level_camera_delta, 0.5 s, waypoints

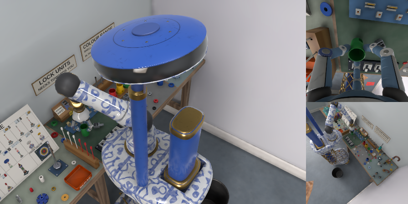R -379 1292 1052, -1 100 0, 86 0 52, 37, tips 0 -27 146, 23 13 146, -23 13 146. Base. Camera 1376, 0 72 69, 100 0 0

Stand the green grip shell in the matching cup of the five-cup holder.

R538422543500450500486t500506497i490494496m510494496
